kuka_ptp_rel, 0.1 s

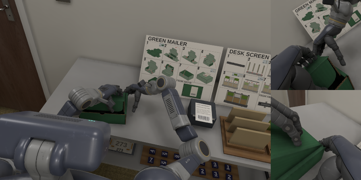R joints 35 72 -57 66 89 -75 1, 599 -116 797, -25 43 -87, 86 51 0, 96, tips 15 -12 123, 21 106 124, 4 106 125, -13 107 122, -28 103 103. L joints -1 54 -34 100 22 -86 30, 538 -61 854, 22 -29 -93, -88 35 -32, 72, tips 16 -4 125, 22 -91 125, 4 -91 125, -12 -87 122, -28 -88 109. Torso joints 342. Base. Camera -142 -133 1568, 73 -1 -68, 4 -100 6

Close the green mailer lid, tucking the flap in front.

L: PTP_REL {A1 -0.98, A2 2.31, A3 0.86, A4 -2.31, A5 1.83, A6 -3.46, A7 0.51}
L: GRIP(73.7)
L: SET_thumb({thumb_x 0.0, thumb_y 1.1, thumb_z -0.1})
L: SET_index({index_x 0.2, index_y -1.6, index_z -0.1})
L: SET_middle({middle_x 0.1, middle_y -1.3, middle_z -0.2})
